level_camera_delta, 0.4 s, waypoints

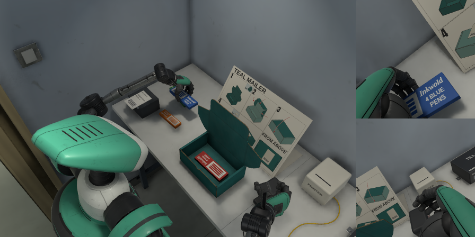R 251 935 525, -11 51 85, 99 16 4, 60, tips 15 9 125, 21 84 126, 4 84 125, -12 85 122, -28 87 110. L -20 1072 1089, 0 100 -1, -79 0 -61, 48, tips 15 -14 124, 21 -77 125, 4 -78 125, -13 -78 121, -28 -73 110. Base. Camera 2030, -3 75 66, 100 5 0

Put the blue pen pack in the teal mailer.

R494496494501500499501t500500500i500500500m500500500r500500500 L495494495501500499485t499477496i500513498m500508499r500503500l500500500 B422491495
